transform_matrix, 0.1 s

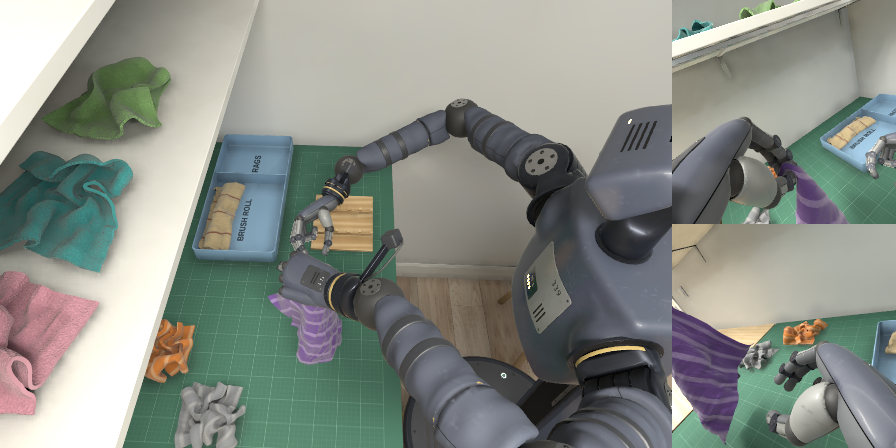R 539 -199 939, -14 87 -48, 98 19 7, 30, tips 15 24 124, 24 69 125, 7 69 125, -10 40 66, -22 40 59. L 541 -9 1128, 20 -42 -88, -89 29 -34, 0, tips 15 -41 123, 23 -54 125, 6 -55 124, -10 -43 56, -22 -42 51. Base. Camera 463 447 1840, 3 -63 -78, -100 -4 0
right matrix: -0.152 0.979 -0.138 0.539 0.457 0.194 0.868 -0.199 0.876 0.069 -0.477 0.939; gripper: 0.030; thumb: 0.015 0.024 0.124; index: 0.024 0.069 0.125; middle: 0.007 0.069 0.125; ring: -0.010 0.040 0.066; little: -0.022 0.040 0.059
left matrix: -0.405 -0.893 0.196 0.541 -0.856 0.295 -0.425 -0.009 0.322 -0.340 -0.884 1.128; gripper: 0.000; thumb: 0.015 -0.041 0.123; index: 0.023 -0.054 0.125; middle: 0.006 -0.055 0.124; ring: -0.010 -0.043 0.056; little: -0.022 -0.042 0.051
base: 0.000 0.000 0.000

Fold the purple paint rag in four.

right matrix: -0.179 0.977 -0.114 0.538 0.457 0.185 0.870 -0.194 0.871 0.103 -0.480 0.945; middle: 0.007 0.070 0.125; little: -0.021 0.040 0.059
left matrix: -0.485 -0.861 0.154 0.542 -0.813 0.379 -0.442 -0.009 0.322 -0.340 -0.884 1.129; thumb: 0.016 -0.048 0.120; index: 0.023 -0.051 0.123; middle: 0.006 -0.053 0.123; ring: -0.010 -0.044 0.056; little: -0.021 -0.042 0.050
